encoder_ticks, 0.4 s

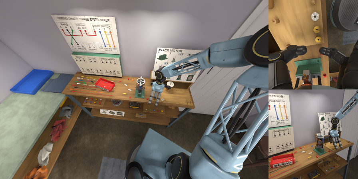R joints 0 37 43 119 -40 39 -122, 526 317 69, 0 -1 -100, -98 -20 1, 32, tips 0 -29 158, 30 122 160, 0 26 160, -30 120 161. Torso joints 530. Camera 14 242 806, 50 31 -81, 53 -85 0
2044,2465,2533,3405,1592,2497,665,32,0,-29,158,30,122,160,0,26,160,-30,120,161,530

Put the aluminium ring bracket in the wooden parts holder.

2086,2415,2602,3325,1690,2615,621,31,0,-28,157,30,125,157,0,26,161,-30,124,158,530
